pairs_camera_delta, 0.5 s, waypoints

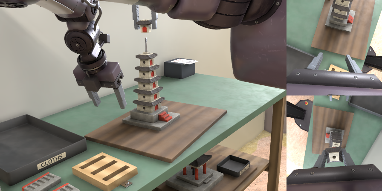R 7 -211 992, 5 95 30, -94 -5 33, 44. L -90 18 878, 23 73 64, 91 7 -41, 69. Base. Camera 1249, -5 -95 -31

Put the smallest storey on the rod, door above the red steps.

R: position x=+0 y=+0 z=+1 rotation rx=-2.9 ry=-54.3 rz=-17.5 grip=-5 | L: position x=+0 y=+0 z=+0 | base forward=+0 left=+0 turn_left=+0.0
